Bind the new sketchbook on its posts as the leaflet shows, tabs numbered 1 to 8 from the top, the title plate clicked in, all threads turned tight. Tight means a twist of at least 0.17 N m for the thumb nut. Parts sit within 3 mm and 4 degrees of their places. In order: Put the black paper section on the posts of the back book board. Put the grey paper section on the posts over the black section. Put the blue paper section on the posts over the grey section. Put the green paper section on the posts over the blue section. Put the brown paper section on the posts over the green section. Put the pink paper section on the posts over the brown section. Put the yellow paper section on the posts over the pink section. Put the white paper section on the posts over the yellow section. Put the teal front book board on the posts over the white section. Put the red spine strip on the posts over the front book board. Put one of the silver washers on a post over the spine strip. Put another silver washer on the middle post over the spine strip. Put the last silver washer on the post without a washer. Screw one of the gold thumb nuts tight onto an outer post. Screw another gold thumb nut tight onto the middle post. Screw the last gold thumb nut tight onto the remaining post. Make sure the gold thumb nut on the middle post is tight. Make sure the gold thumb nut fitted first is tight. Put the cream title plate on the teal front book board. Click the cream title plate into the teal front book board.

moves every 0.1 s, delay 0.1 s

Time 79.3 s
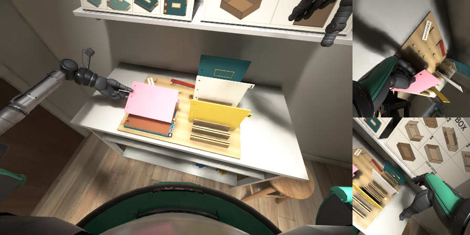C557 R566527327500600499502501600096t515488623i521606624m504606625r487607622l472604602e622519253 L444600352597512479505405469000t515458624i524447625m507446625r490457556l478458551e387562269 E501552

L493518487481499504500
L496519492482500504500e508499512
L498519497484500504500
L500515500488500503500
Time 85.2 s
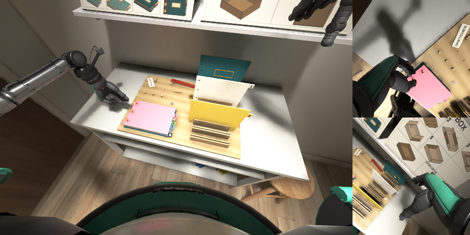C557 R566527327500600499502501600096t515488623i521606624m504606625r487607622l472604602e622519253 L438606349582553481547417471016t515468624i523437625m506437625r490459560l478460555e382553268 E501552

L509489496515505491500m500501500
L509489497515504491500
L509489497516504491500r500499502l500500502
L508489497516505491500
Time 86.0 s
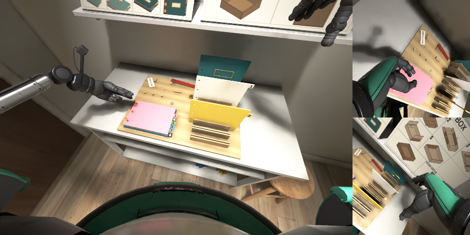C557 R566527327500600499502501600096t515488623i521606624m504606625r487607622l472604602e622519253 L446596347592539491522432430016t515469624i523437625m506438625r490460566l479461560e375550254 E501552

L517492495516505491500
L523495493516504491500
L531499490516504491500
L540502488516505491500
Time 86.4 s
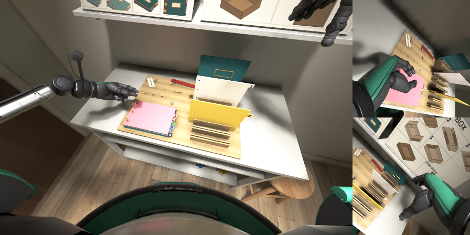C557 R566527327500600499502501600096t515488623i521606624m504606625r487607622l472604602e622519253 L454593344595529492509449415016t515469624i523437625m506438625r490460566l479461560e375553251 E501552

L546504487515505491500
L549505486515505491500e516532500
L550506486516505491500
L551506486516504491500
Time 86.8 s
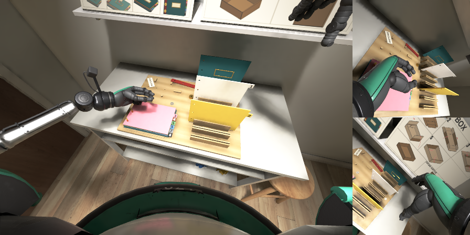C557 R566527327500600499502501600096t515488623i521606624m504606625r487607622l472604602e622519253 L474595339598519490496469405016t515469624i523437625m506438625r490460566l479461560e382567250 E501552

L551506486516504491500
L550505486516504492500
L548505487514504492500
L541504490510503495500
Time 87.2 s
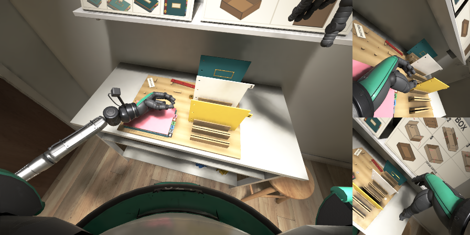C557 R566527327500600499502501600096t515488623i521606624m504606625r487607622l472604602e622519253 L496598333599510487488492401016t515469624i523437625m506438625r490460566l479461560e399586246 E501552

L533503492506501497500
L524502495
L516502496500500500500e505501506
L508500499e499498506
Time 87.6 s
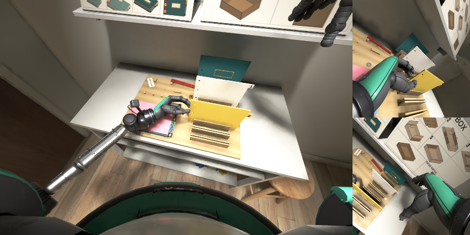C557 R566527327500600499502501600096t515488623i521606624m504606625r487607622l472604602e622519253 L509599330599507486486500401016t515469624i523437625m506438625r490460566l479461560e407591247 E501552

Le499499503
hold
hold
hold
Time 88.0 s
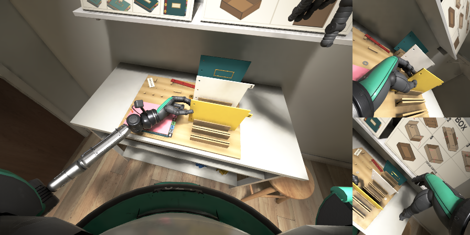C557 R566527327500600499502501600096t515488623i521606624m504606625r487607622l472604602e622519253 L510599330599507486486500401016t515469624i523437625m506438625r490460566l479461560e406591248 E501552

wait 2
L499500500t500497500i500504500m500505500
L498500500
Lt500497500i500505500m500506500
Lt500497501i500505500m500506500
Lt500497501i500505500m500506500
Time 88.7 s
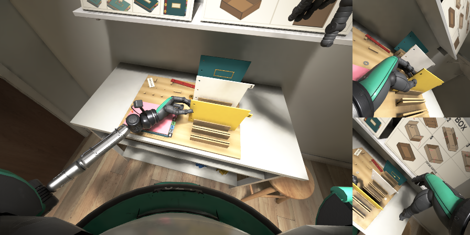C557 R566527327500600499502501600096t515488623i521606624m504606625r487607622l472604602e622519253 L510599330599507486486500401008t515465624i523442625m506444626r490460566l479461560e406591247 E501552

Lt500496500i500505500m500501499
Lt500494500i500505500
Lt500494500
Lt501490497i499505498m499507498
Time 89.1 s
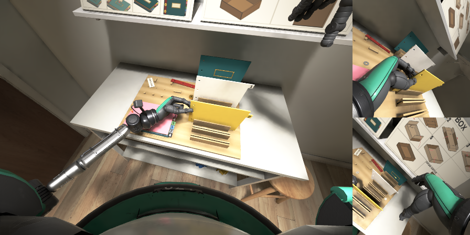C557 R566527327500600499502501600096t515488623i521606624m504606625r487607622l472604602e622519253 L510599330599507486486500401001t515462625i524446626m507445625r490460566l479461560e406591247 E501552

L500498500t503471485i496515492m498516492r500500498l500500498
L499493500t507456470i494524486m498524485r500500497l501500497
L497486500t508453465i494526485m496525483r500500497
L493478501t508453466i494526485m495525484r500500497l501499497
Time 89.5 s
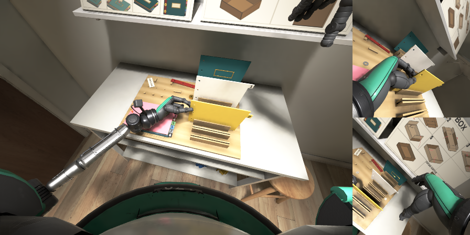C557 R566527327500600499502501600096t515488623i521606624m504606625r487607622l472604602e622519253 L509597330599507486486500401000t515459624i523448625m508447625r490460563l479461558e404589248 E501552

L488472503r500500497
L473476507r500500497l500500498
L459484511r500500497l500500498e482488492
L450491512
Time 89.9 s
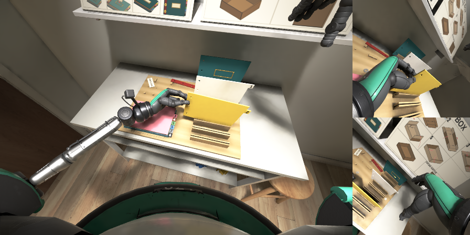C557 R566527327500600499502501600096t515488623i521606624m504606625r487607622l472604602e622519253 L501588332599508486486500401000t515459624i523448625m506447625r490460560l479460555e396583249 E501552

L448494513m497525483r500499498l500499498
L448497513
L448498514
L447498514r499499498l500499498
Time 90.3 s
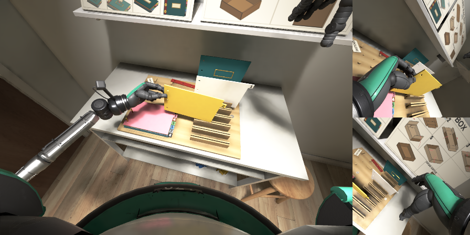C557 R566527327500600499502501600096t515488623i521606624m504606625r487607622l472604602e622519253 L479586338599507486486500401000t515459624i523448625m507447625r490459558l479459552e392581244 E501552

L448499514e491491499
L451501513497500500500
L457501511494500501500r500498499
L472502508489500502500
